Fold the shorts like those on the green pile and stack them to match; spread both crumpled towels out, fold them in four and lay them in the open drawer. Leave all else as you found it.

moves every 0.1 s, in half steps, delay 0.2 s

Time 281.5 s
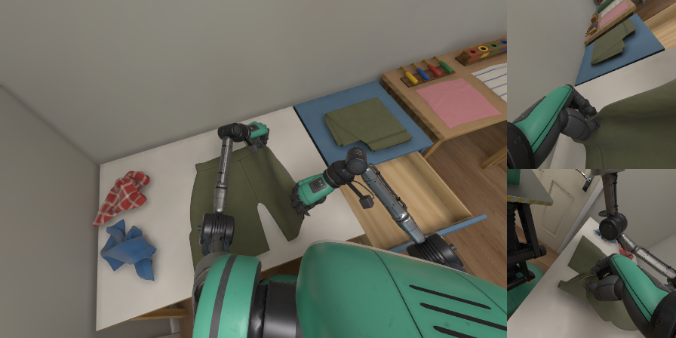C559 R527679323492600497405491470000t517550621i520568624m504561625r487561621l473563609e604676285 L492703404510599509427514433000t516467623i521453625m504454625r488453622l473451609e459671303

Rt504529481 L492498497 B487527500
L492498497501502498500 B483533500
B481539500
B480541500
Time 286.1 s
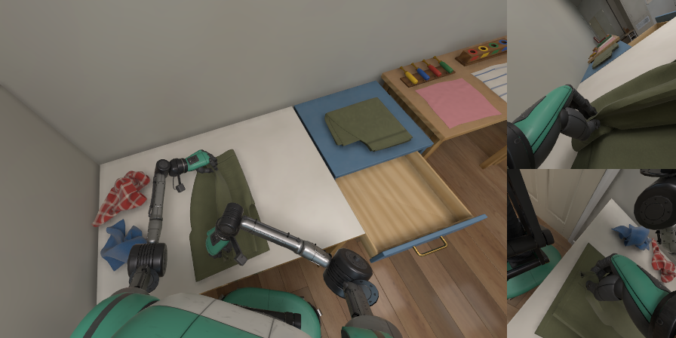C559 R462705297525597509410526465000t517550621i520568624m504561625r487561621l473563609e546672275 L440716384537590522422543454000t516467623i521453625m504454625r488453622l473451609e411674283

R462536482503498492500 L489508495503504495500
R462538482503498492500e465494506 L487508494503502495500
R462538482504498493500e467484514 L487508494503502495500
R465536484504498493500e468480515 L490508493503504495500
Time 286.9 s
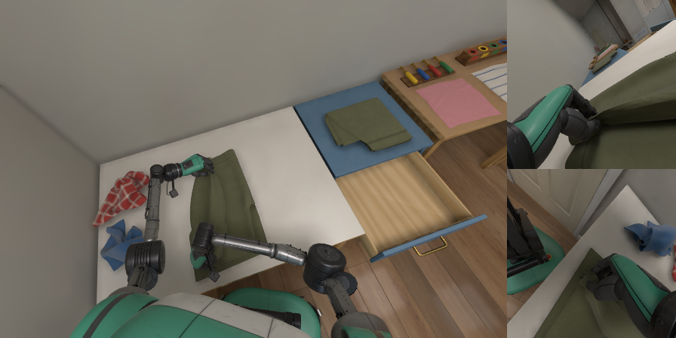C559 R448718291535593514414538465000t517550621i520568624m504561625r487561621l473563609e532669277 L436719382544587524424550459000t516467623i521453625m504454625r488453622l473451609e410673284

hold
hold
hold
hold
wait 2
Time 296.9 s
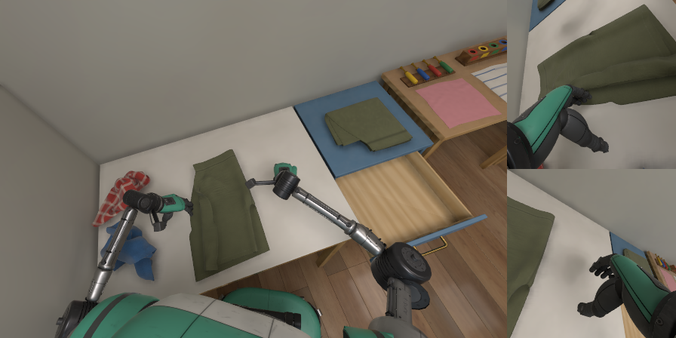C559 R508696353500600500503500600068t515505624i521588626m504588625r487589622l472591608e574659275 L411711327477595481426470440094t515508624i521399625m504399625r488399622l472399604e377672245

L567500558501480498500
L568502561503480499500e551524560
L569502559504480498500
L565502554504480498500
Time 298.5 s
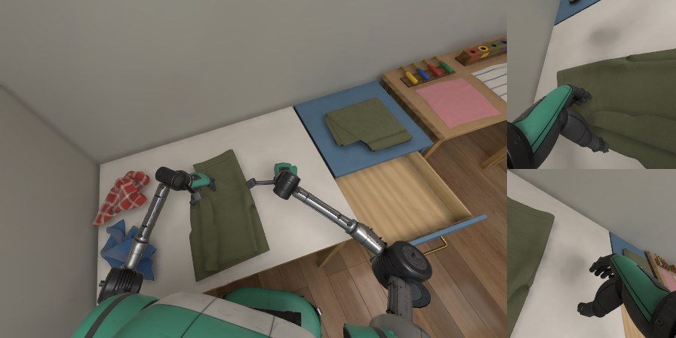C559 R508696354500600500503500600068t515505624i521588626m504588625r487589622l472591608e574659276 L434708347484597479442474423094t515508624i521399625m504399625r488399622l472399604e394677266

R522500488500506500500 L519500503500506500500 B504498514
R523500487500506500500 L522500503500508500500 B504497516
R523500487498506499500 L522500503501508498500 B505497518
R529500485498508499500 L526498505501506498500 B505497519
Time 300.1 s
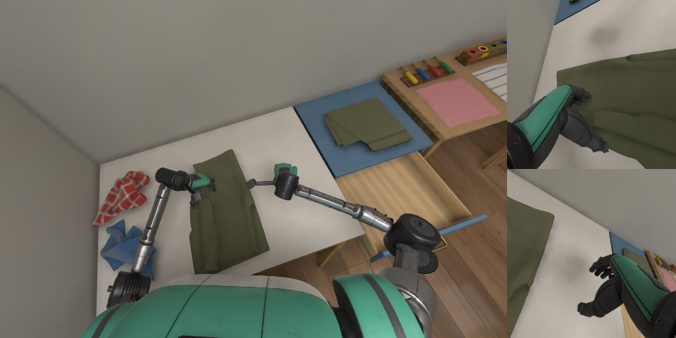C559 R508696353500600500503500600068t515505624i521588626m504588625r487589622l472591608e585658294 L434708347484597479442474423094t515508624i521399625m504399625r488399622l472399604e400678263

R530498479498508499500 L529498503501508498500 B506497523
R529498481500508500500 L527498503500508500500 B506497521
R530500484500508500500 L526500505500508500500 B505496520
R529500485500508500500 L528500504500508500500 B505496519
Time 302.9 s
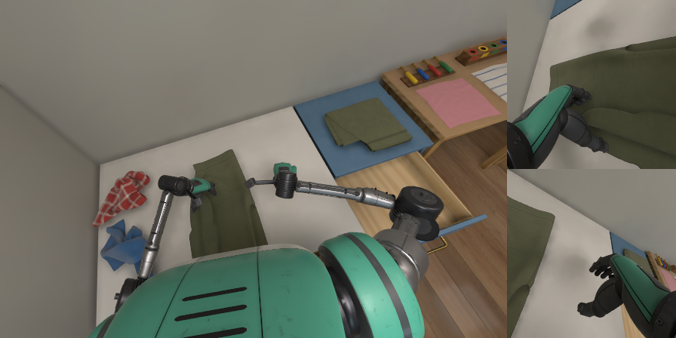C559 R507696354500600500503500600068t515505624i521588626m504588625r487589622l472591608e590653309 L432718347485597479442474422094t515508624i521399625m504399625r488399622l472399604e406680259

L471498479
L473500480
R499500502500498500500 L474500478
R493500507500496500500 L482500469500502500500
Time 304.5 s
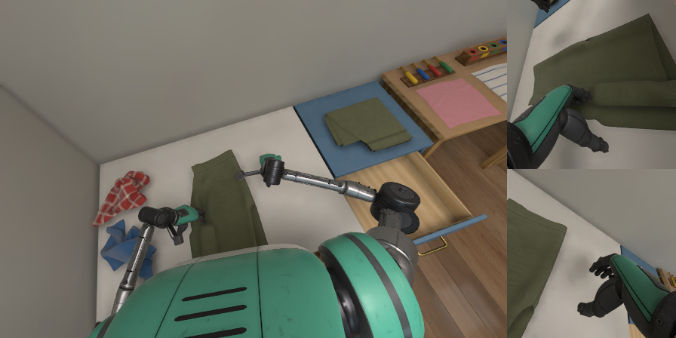C559 R495698365500600500488500599068t515505624i521588626m504588625r487589622l472591608e580658315 L423719318482597482432475432094t515508624i521399625m504399625r488399622l472399604e393679232

R476504522500492500500 L507502457498512499500
R476502522502492501500 L506502458500512500500
R474502521502492501500 L506500458501512498500
R474504521500490500500 L507500457501512498500
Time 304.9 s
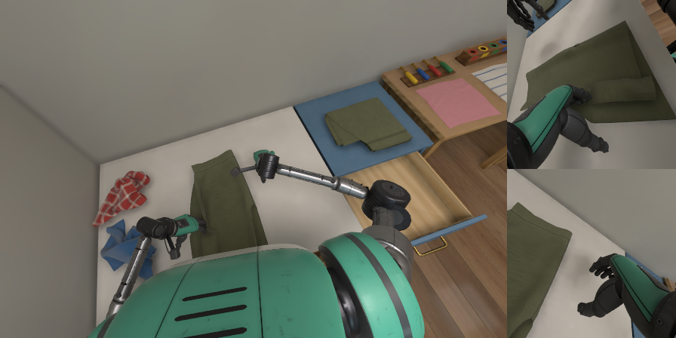C559 R490699370500600499481501598068t515505624i521588626m504588625r487589622l472591608e575659317 L424719309481597484426475438094t515508624i521399625m504399625r488399622l472399604e391677224

R476504522500490500500 L507500457498512499500e494488465
R476502522502492501500 L506500461500512500500
R476504522502492501500 L504500464501510498500
R476504522500492500500 L504500464499510497500
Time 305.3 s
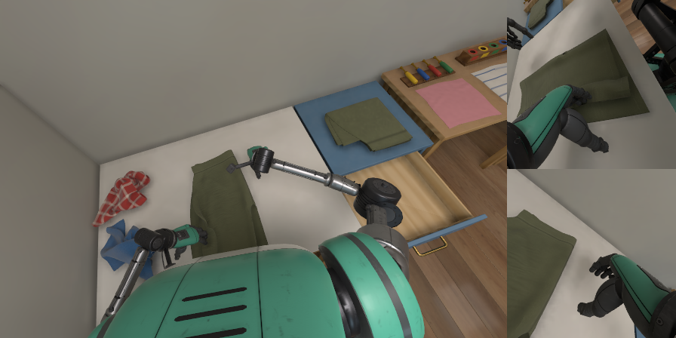C559 R484700375500600500474500597068t515505624i521588626m504588625r487589622l472591608e570659320 L426719300480597486420476445094t515508624i521399625m504399625r488399622l472399604e388674216

R476504522500492500500e477494513 L506500466499512497500
R476504522500492500500 L506500466501512498500
R476504522502490501500 L504502464501512498500
R476502522502490501500 L504502464501512498500
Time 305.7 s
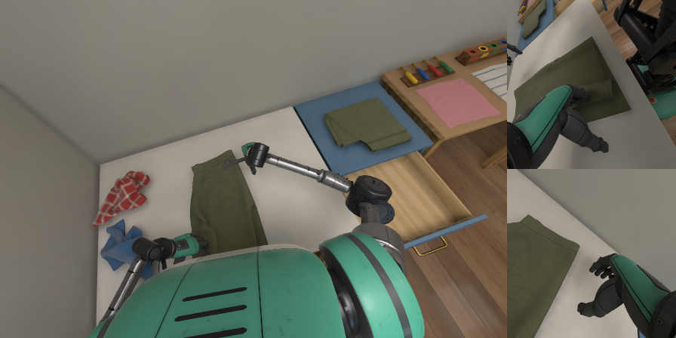C559 R479701380500600500468500595068t515505624i521588626m504588625r487589622l472591608e565659322 L426719292480597489416477451094t515508624i521399625m504399625r488399622l472399604e386670210

R476502522500492500500 L503500466499512497500
R481502518500494500500 L490496472
R484504513500494500500 L475496479501502498500
R488502511 L469496482502500497500
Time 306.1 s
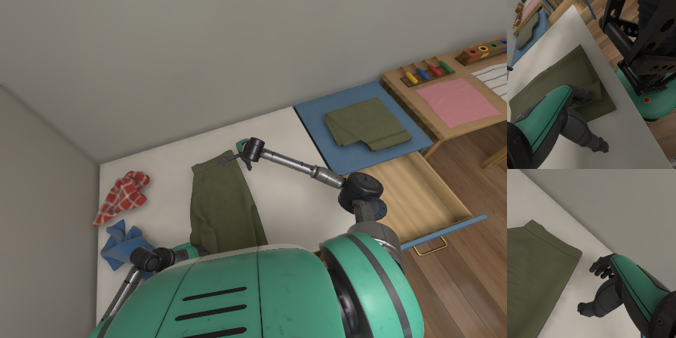C559 R474701385500600500462500593068t515505624i521588626m504588625r487589622l472591608e560658324 L427719285481598491411479459094t515508624i521399625m504399625r488399622l472399604e384665204

R488500511502496501500 L468494484502500497500
R487500513502496501500 L468494484
R487502513500496500500 L468492486499498497500
R484502513500494500500 L468482498501492496500
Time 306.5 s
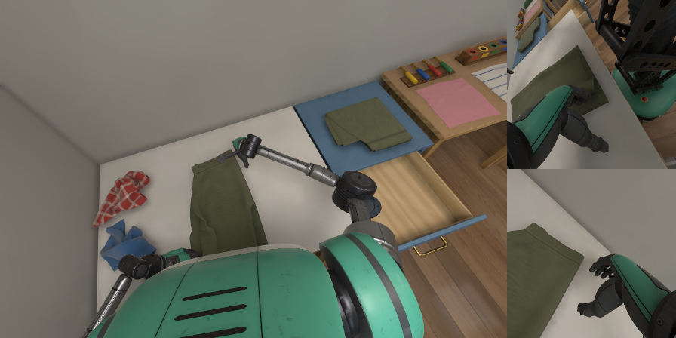C559 R471702388500600500459500591068t515505624i521588626m504588625r487589622l472591608e556658325 L421718281483598493411482459094t515508624i521399625m504399625r488399622l472399604e382658198

R482504517500492500500 L467468514502486497500
R481504518500492500500 L467460521502482497500
R482502517502494501500 L470460521502482497500
R489500510 L481476514
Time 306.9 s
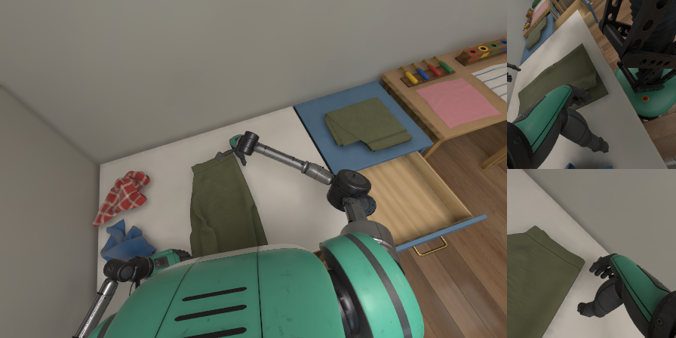C559 R467703391500600500455500589068t515505624i521588626m504588625r487589622l472591608e552657326 L414714281486599493413484454094t515508624i521399625m504399625r488399622l472399604e382655194

hold
R500500500500500500500 L500498500
hold
hold
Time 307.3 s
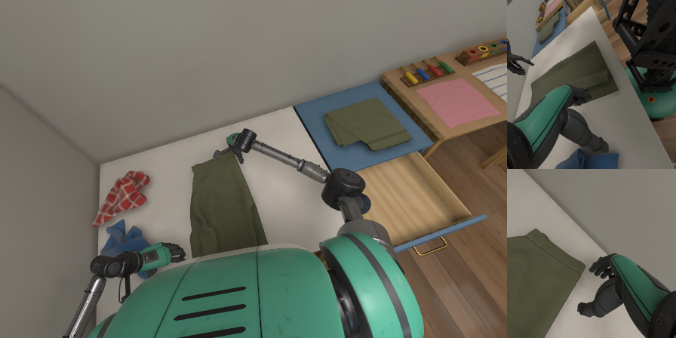C559 R465703393500600500452500588068t515505624i521588626m504588625r487589622l472591608e549657327 L410709284488599493416486447094t515508624i521399625m504399625r488399622l472399604e382655195

L529502521499500502500e485504533
L558504543497502505500e473512566
L569502552497502505500e482532582
L570502551497502505500e505554580
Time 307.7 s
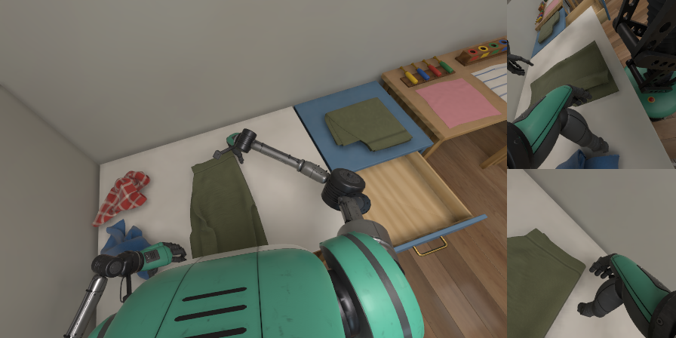C559 R465703393500600500452500588068t515505624i521588626m504588625r487589622l472591608e549657327 L413709285488599492416486447094t515508624i521399625m504399625r488399622l472399604e381655197

L571502552498502503500e524570580
L568502549498502503500
L559512538499502502500
L546520528
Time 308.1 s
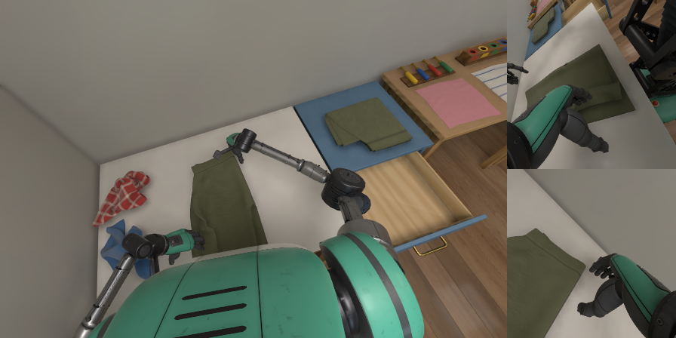C559 R465703393500600500452500588068t515505624i521588626m504588625r487589622l472591608e549657327 L427710296483598490416481449094t515508624i521399625m504399625r488399622l472399604e381665214

L540526524
L536526521
L523524513
L505524503
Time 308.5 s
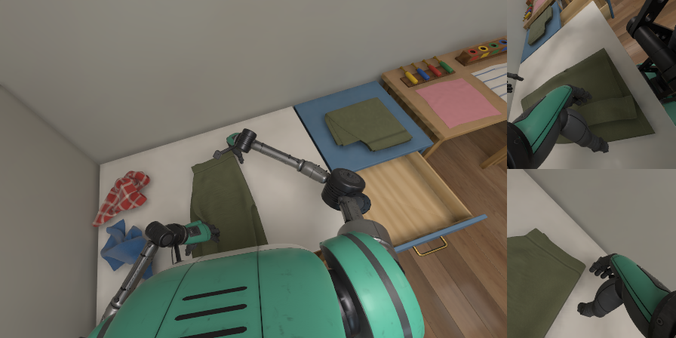C559 R465703393500600500452500588068t515505624i521588626m504588625r487589622l472591608e549657327 L438714303482598489416479450094t515508624i521399625m504399625r488399622l472399604e388675225

L498524499
L497522498
L487514494
L479504489
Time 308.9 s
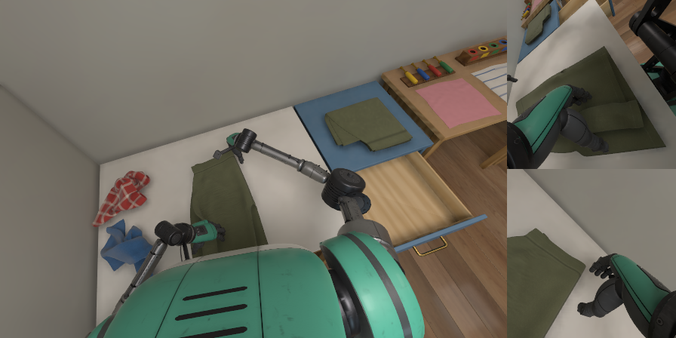C559 R465703393500600500452500588068t515505624i521588626m504588625r487589622l472591608e549657327 L441719304482598489416479450094t515508624i521399625m504399625r488399622l472399604e390677226

L475498486
L474498485
L473500487
L474500485
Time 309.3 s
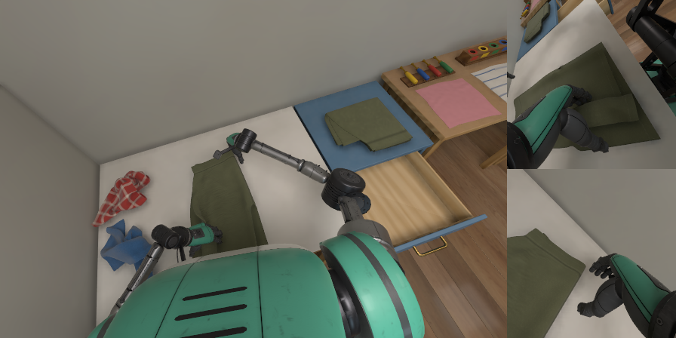C559 R465703393500600500452500588068t515505624i521588626m504588625r487589622l472591608e549657327 L437721302482598489416480450094t515508624i521399625m504399625r488399622l472399604e388675223

L475498486
L475500486
L473500487
L474500485
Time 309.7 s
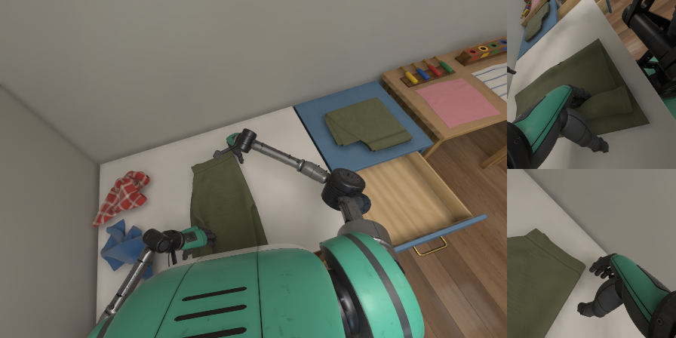C559 R465703393500600500452500588068t515505624i521588626m504588625r487589622l472591608e549657327 L432721300483598490416480450094t515508624i521399625m504399625r488399622l472399604e385671219

L475498486
L475500486
L474500488
L474500485
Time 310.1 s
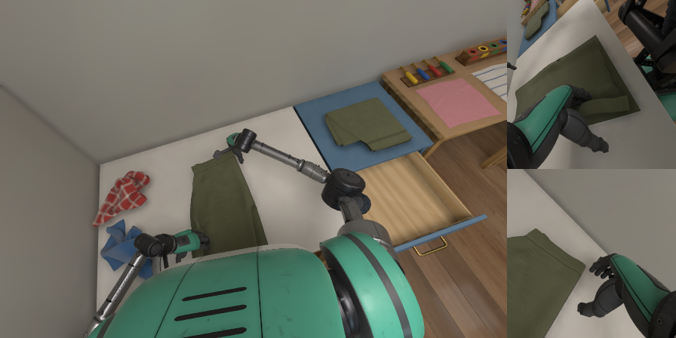C559 R465703393500600500452500588068t515505624i521588626m504588625r487589622l472591608e549657327 L426721297483598489416480450094t515508624i521399625m504399625r488399622l472399604e382666215

L469498482
L467498478
L465500477e488466475
L463500476e488464475
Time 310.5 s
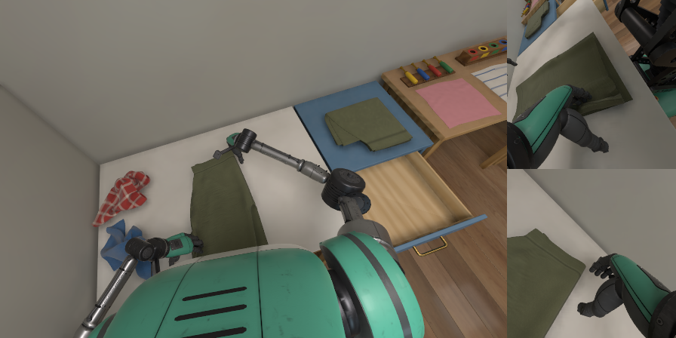C559 R465703393500600500452500588068t515505624i521588626m504588625r487589622l472591608e549657327 L420721294483598490416480450094t515508624i521399625m504399625r488399622l472399604e379661211

L463500476
L465496477
L471482490
L479466503
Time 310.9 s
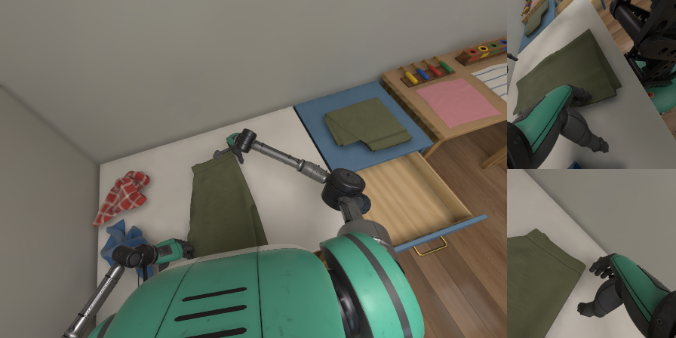C559 R465703393500600500452500588068t515505624i521588626m504588625r487589622l472591608e549657327 L412721289483598490416480450094t515508624i521399625m504399625r488398622l472399604e376652206

L482460510
L483462508
L489476505
hold
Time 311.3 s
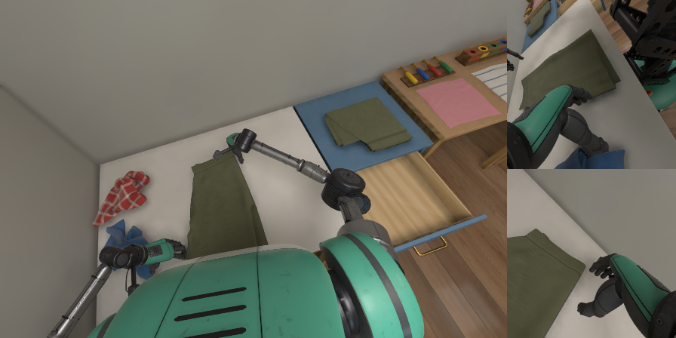C559 R465703393500600500452500588068t515505624i521588626m504588625r487589622l472591608e549657327 L407715288483598490416480450094t515508624i521399625m504399625r488398622l472399604e373646205

L498498499
hold
hold
R500498500500498500500t500503500i500498500m500498500r500498500l500497501 L505490529504490498500t500496500i500503500m500503500r500503500
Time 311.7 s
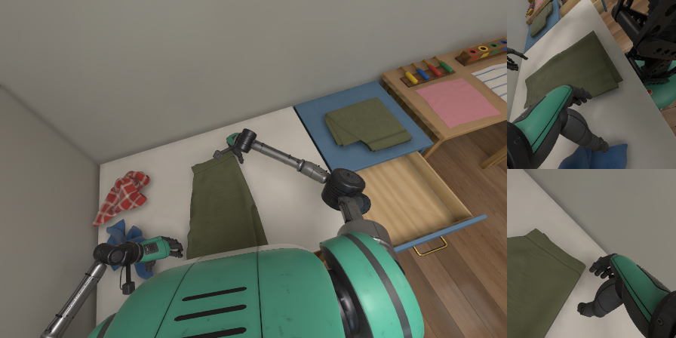C559 R465703393500600500452500588068t515505624i521588626m504588625r487589622l472591608e549657327 L405712289483598489416480450094t515508624i521399625m504399625r488398622l472399604e372644205

R499498502500494500500t500505500i500499500m500499500 L507480559507478493500t500490500i500509500m500509500r500509500l500505502
R499500502500494500500t501517499i500492500m500495499r500498500 L508474572509474489500t500487500i500512500m500512500r500512500l500508504
R499500502500494500500t500502500i500499500m500499500 L510476571510472488500t500489500i500511500m500512500r500512500l500506503
R500500500500494500500t500496500 L510476571511472490500t500489500i500505500m500503500r500506500l500507503
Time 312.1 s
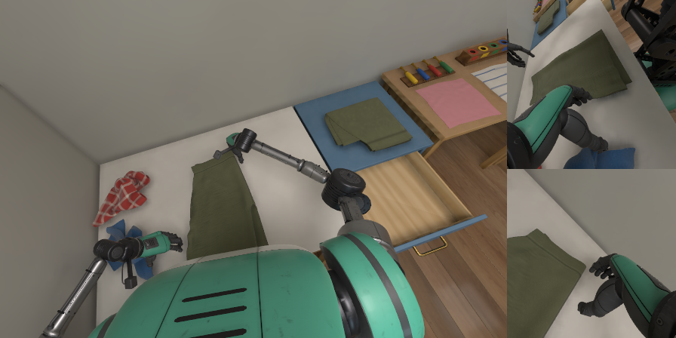C559 R465703393500600500450500587064t515508624i521587626m504587625r487587622l472589609e549657327 L406710295486599491419483443085t515503624i521403626m504403625r488402622l472400605e373647208

R500500500500494500500 L510476569511472490500t500497500i500501500m500501500r500501500l500499500
R499500502500494500500i500501500 L510474569511474490500t500494500i500503500m500502500r500501500l500503501
R497498501500494500500 L509478570511474490500t500502500i500502500
R496498502500494500500 L505488580506474494500
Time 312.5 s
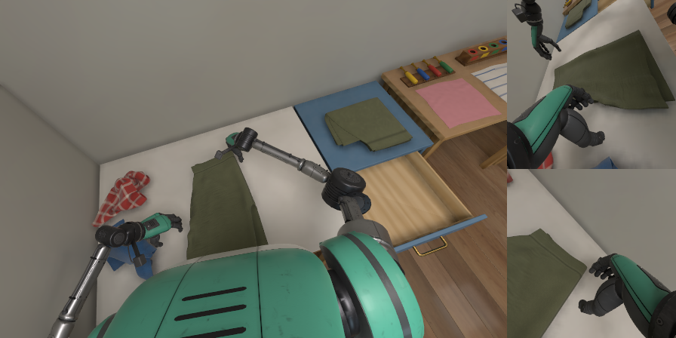C559 R464703393500600500447500585061t515510624i521586626m504586625r487586622l472588609e549657327 L409705310495600496432493427063t515490624i521413626m504412625r488413622l472408608e375657215

R496500502500496500500 L502496588504476498500
R495500504500496500500 L501500589503476499500
R495500504500494500500 L501502589502476501500
R495498504500494500500 L501502589502476501500
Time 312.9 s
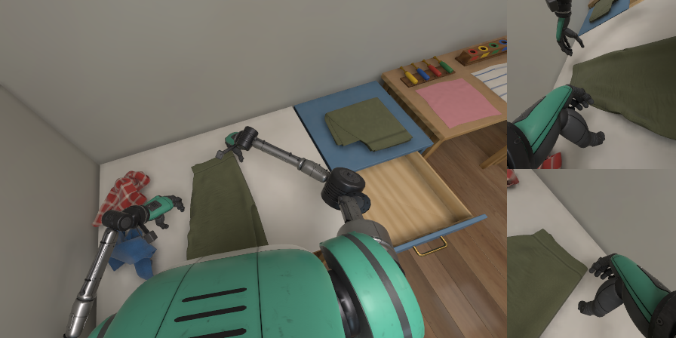C559 R464703394500600500443500582062t515508624i521586626m504586625r487586622l472588609e549656327 L411702328500600500446500416062t515491624i521415626m504414625r488414622l473412610e380666227

R496498502500494500500 L500500591502476501500
R496498502500494500500 L500502591500476500500
R497500505500494500500 L501502589500476500500
R497500505500496500500 L501502589502476501500
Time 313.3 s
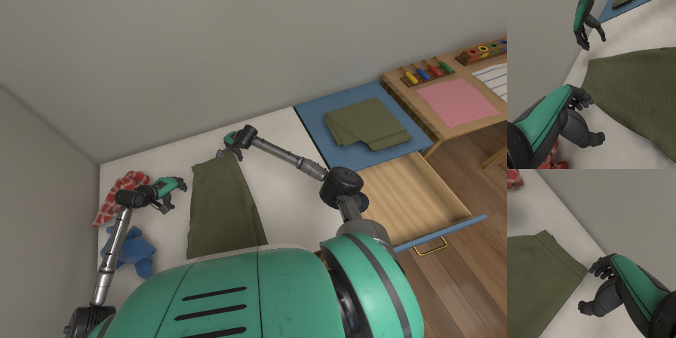C559 R463703395500600500440500580062t515508624i521586626m504586625r487586622l472588609e548656327 L411702347500600500462500407062t515492624i521415626m504414625r488414622l473412610e386671244

R496500502500496500500 L498502590502476501500
R496500502500494500500 L498504590502478501500
R496500502500494500500 L500504584502478501500
R496498502 L501502553502486501500
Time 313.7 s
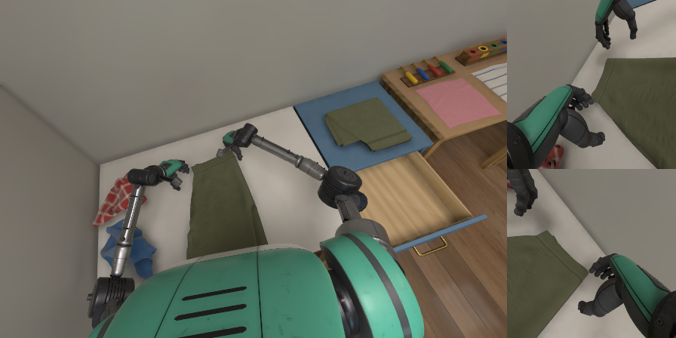C559 R462703396500600500437500578062t515508624i521586626m504586625r487586622l472588609e547655328 L412703367501600499479499402062t515492624i521415626m504414625r488414622l473412610e394670261

hold
hold
hold
hold
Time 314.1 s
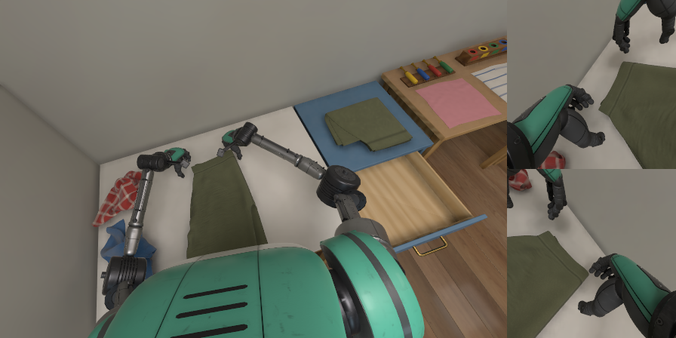C559 R461703396500600500435500576062t515508624i521586626m504586625r487586622l472588609e546655328 L412703379500600499488499401062t515492624i521415626m504414625r488414622l473412610e400667272

R502502501 L500502500
R500514500e496530492 L500514500e509520501
R500528500e487566484 L500530500e513542502
R499540497e483586482 L499540497e511556502
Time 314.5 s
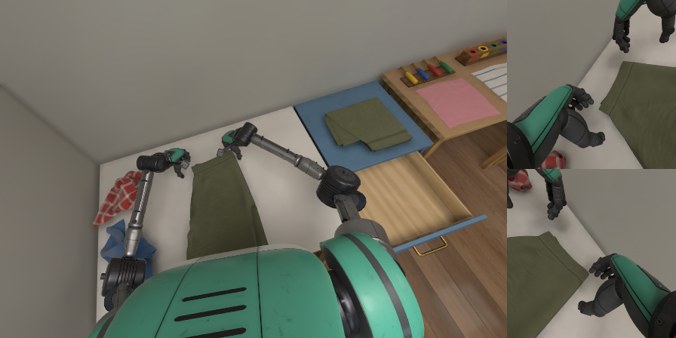C559 R461703396500600500435500576062t515508624i521586626m504586625r487586622l472588609e546655328 L412703378500600500488500401062t515492624i521415626m504414625r488414622l473412610e400667271

R499532502e482578483 L499532502e508552503
R499516502e482556483 L500516500e508534503
R500500500e484528487 Le506514502
Re493508493
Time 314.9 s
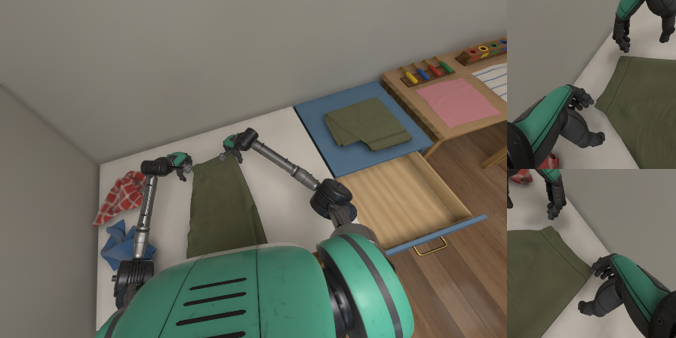C559 R461711396500600500435500576062t515508624i521586626m504586625r487586622l472588609e542670324 L412711378500600500488500401062t515492624i521415626m504414625r488414622l473412610e403677272

L501498498
hold
hold
R477506516497498505500 L512508522499492494500
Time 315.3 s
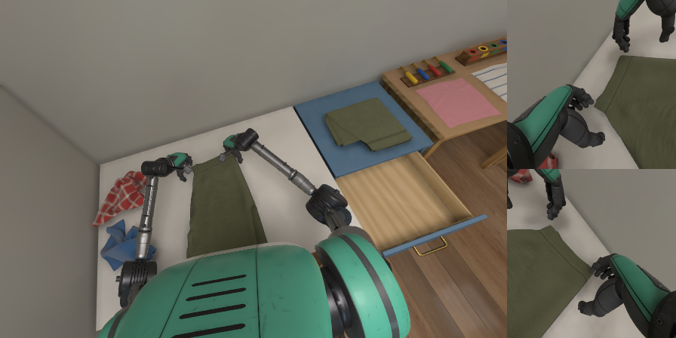C559 R461710396500600500435500576062t515508624i521586626m504586625r487586622l472588609e540674323 L412710378500600500488500401062t515492624i521415626m504414625r488414622l473412610e403679272

R455512532492496509500 L525514545499486487500
R445514540490496512500 L532516557498484484500
R450518539491496511500 L528518552497484486500e522468543
R469526522496498507500 L518526531498490492500e510478525
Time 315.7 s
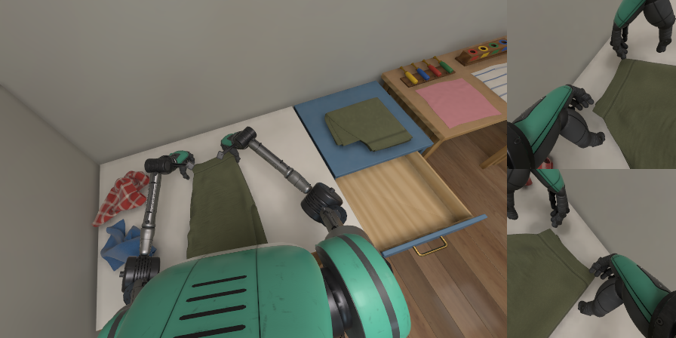C559 R456712399497600497434500575062t515508624i521586626m504586625r487586622l472588609e534671324 L415712383505600499493500400062t515492624i521415626m504414625r488414622l473412610e407678276

R488534507 L503534509e506496506
R500526500 L501526498
hold
R500500500500500500500
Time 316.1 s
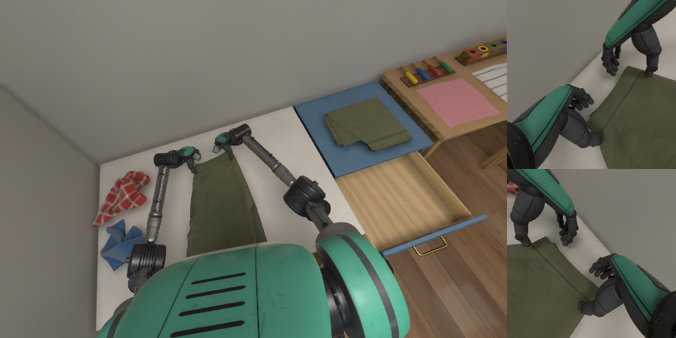C559 R449718404492599492432500574062t515508624i521586626m504586625r487586622l472588609e523665326 L419718390511599498501498400062t515492624i521415626m504414625r488414622l473412610e410674282

L500500500
hold
hold
hold
R499512504 L499514504
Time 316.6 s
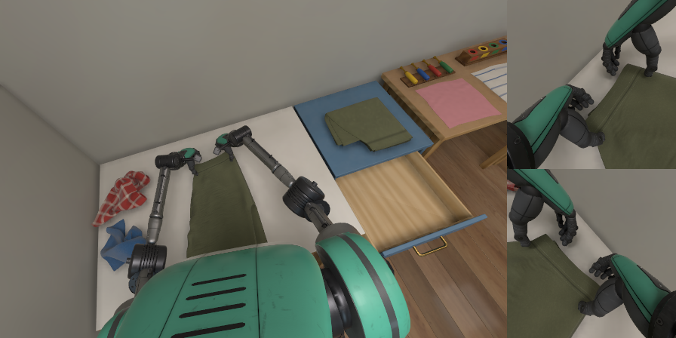C559 R449719404492599492432500574062t515508624i521586626m504586625r487586622l472588609e523665325 L419719390511599498501498400062t515492624i521415626m504414625r488414622l473412610e411674282

R497526508 L499528509
R498526506 L500528507
R501516503 L499518502
R500512500 L500514500
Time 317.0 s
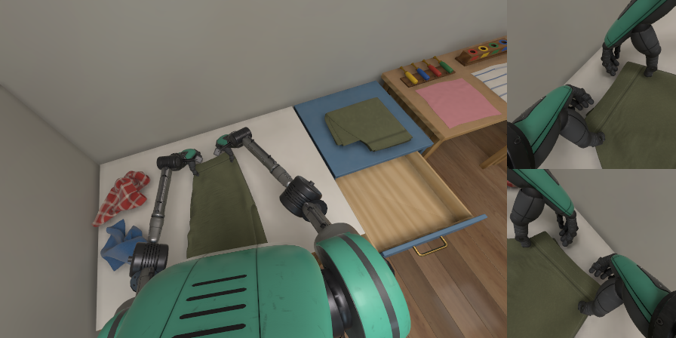C559 R449722405492599492432500574062t515508624i521586626m504586625r487586622l472588609e521664325 L419723391511599498501498400062t515492624i521415626m504414625r488414622l473412610e412673283

R500512500 L501512498
R500512500 L501510498
L500510500
Rt500501500
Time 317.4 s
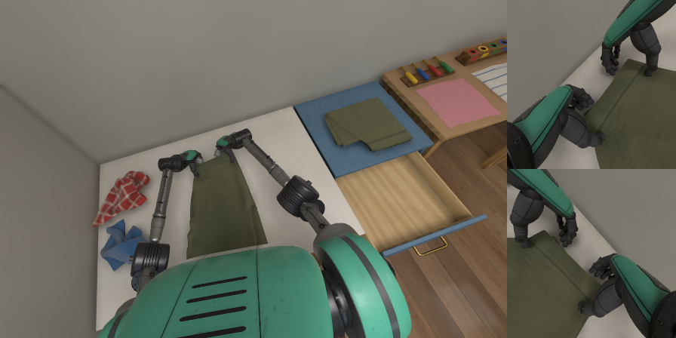C559 R449724405492599492432500574063t515507624i521586626m504586625r487586622l472588609e518663325 L419725391511599499501499400062t515492624i521415626m504414625r488414622l473412610e413673283

hold
Rt500504500i500498500m500497500r500497500l500498500 Lt500497501i500502500m500502501r500503500l500500499
R500508500t500506500i500496500m500495500r500495500l500496500 L500508500t500495500i500504500m500505500r500505500l500502500
Rm500495500r500495500l500496500 L500506500i500504500m500505500r500505500l500501499
Rt500506501i500496500m500495500r500495500l500497500 Li500505500m500505500r500505500l499499499
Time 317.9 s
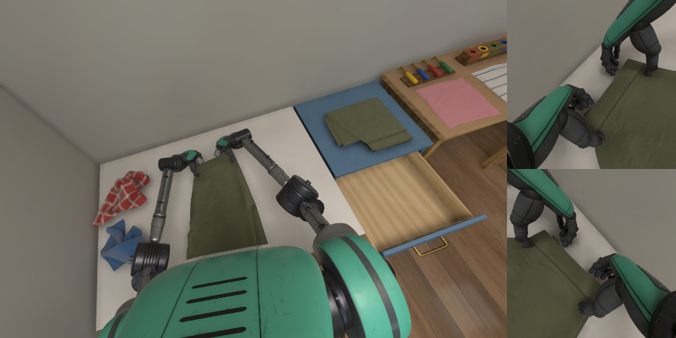C559 R449724405492599492432501574063t515508624i521585626m504585625r487586622l472587610e518662325 L419725391511599499501499400062t515492624i521415626m504415625r488414622l473413610e413673283

Ri500496500m500495500r500495500l500497500 Lt500495500i500505500m500505500r500505500l499497498
Rt500506500i500495500m500495500r500495500l500497500 Li500505500m500505500r500505500l499497498
R502508501t500505500i500495500m500495500r500495500l500497500 Lt500495500i500505500m500505500r500505500l499492498
Ri500494500m500495500r500495500l500497500 Li500505500m500505500r500505500
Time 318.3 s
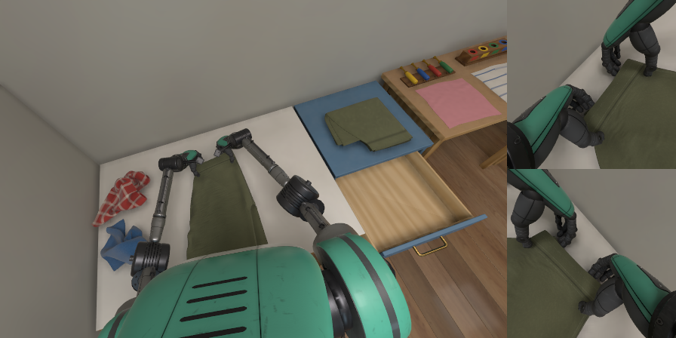C559 R449724405492599492432501574056t515509625i521580626m504579625r487579622l473582610e518662325 L419725391511599498501498400054t515490624i521421626m504421625r488421622l474417611e413673283

Rt500506500i500494500m500495500r500495500l500497500 Lt501494500i500506500m500505500r500505500
Ri500494500m500495500r500495500l500497500 Li500506500m500505500r500505500
Ri500494500m500495500r500495500l500497500 Lt500494500i500506500m500505500r500505500
Rt500506500i500493500m500495500r500495500l500497500 Lt500494500i500506500m500505500r500505500
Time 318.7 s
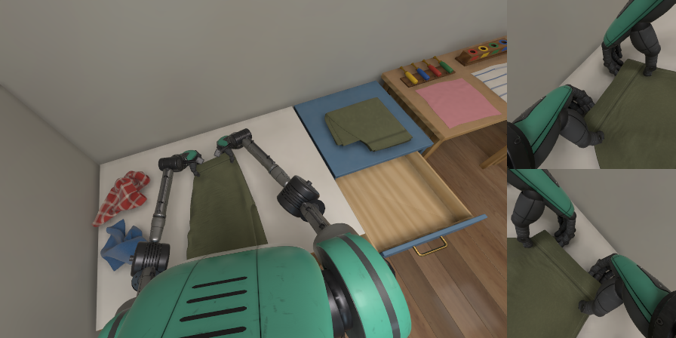C559 R449724405492599492432501574048t515510625i521573626m504572625r487573622l472578610e519663325 L419725391511599498501498400047t515489624i521427626m504427625r488427622l473410609e413673284

Rt500507500i500493500m500495500r500495500l500497500 Lt500494500i500507500m500505500r500505500
Ri500493500m500495500r500495500l500496500 Lt500494500i500507499m500505500r500505500
Rt500508500i500493500m500494500r500495500l500496500 Lt500494500i500507499m500505500r500505500
Rt500503500i500493500m500494500r500495500l500496500 Lt500493500i500506500m500505500r500505500
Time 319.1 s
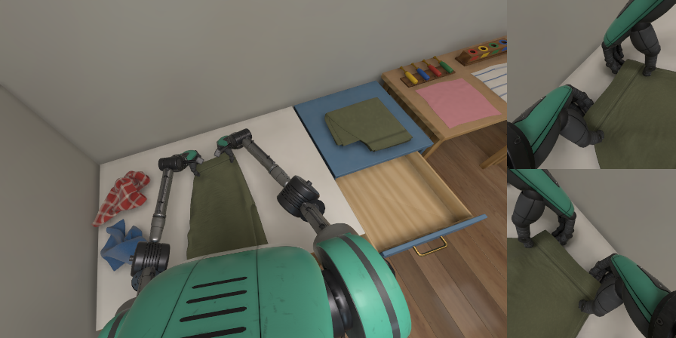C559 R449724405492599492432501574039t515511625i521565626m504566626r487566622l472574610e519663325 L419725391511599498501498400039t515488624i521434626m504433625r488434622l473409609e413673284

Ri500493500m500494500r500495500l500495500 Li500505500m500505500r500505500
Ri500492499m500494499r500495500l500495500 L497506501t500498500i500506500m500505500r500505500
Ri500492499m500494499r500495500l500494500 Li500507500m500506500r500505500
Ri500493499m500494500r500495500l500494500 Li500506500m500506500r500505500
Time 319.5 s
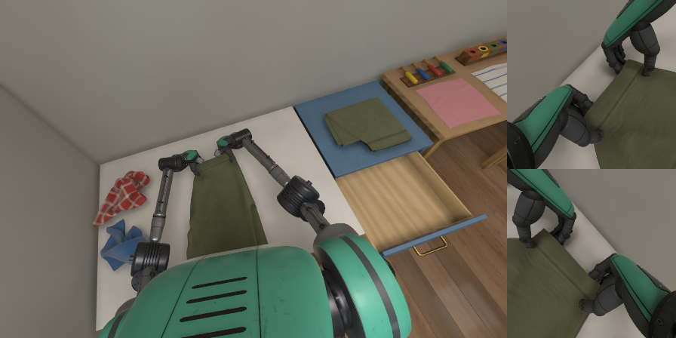C559 R449724405492599492432500574032t515512625i521557626m504560626r487560622l472569610e519663325 L419724391511599498501498400032t515487625i521441626m504438626r488440622l472410609e413673284

Ri500494499m500495500r500494500l500494500 Li500508499m500506499r500505500
Rm500494500r500494500l500494500 Li500508498m500507499r500505500
Ri500497499m500494499r500494500l500494500 Lm500507499r500505500
Rm500494499r500495499l501494500 Lm500506500r500505500
